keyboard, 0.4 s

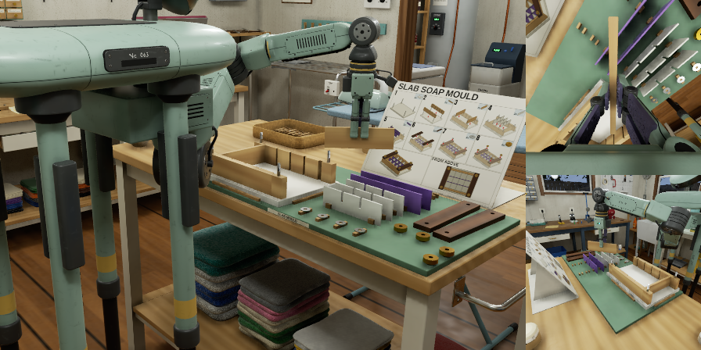R 249 327 1399, 1 100 1, -12 1 -99, 9. Base. Camera 1354, 0 31 95, 100 -1 0

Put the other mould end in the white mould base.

> a95 r1 w2 q31 l1 x9
